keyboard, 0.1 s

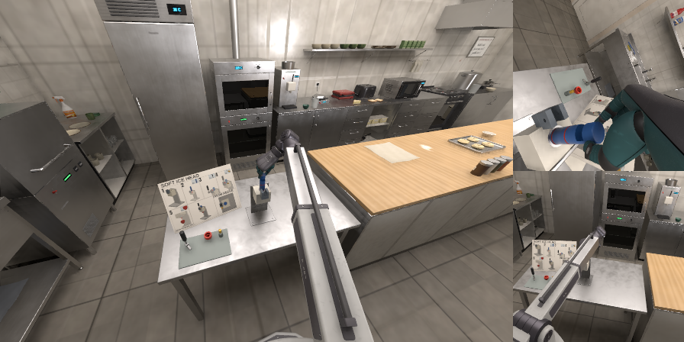R 31 541 694, -20 94 27, -80 0 -60, 7, tips 16 27 122, 16 66 123, 7 32 69, -8 29 64, -17 31 56. Base. Camera 876, 0 60 80, 100 0 0

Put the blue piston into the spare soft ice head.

> f8 x7
